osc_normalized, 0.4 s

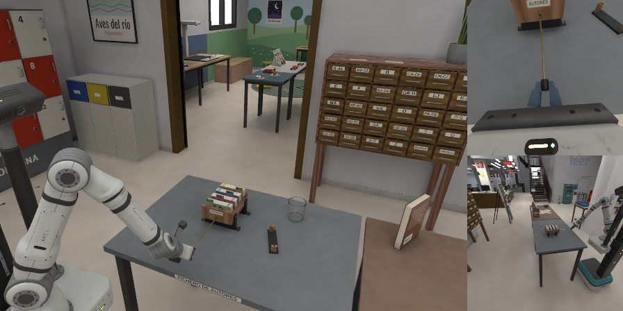R 386 382 68, 6 70 -71, 100 -9 -1, 14. Base. Camera 847 -442 926, -29 85 -43, 94 33 1

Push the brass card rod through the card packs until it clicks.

[0.005, 0.049, 0.002, 0.009, -0.006, 0.000, 0.99, 0.000, 0.000, 0.000]
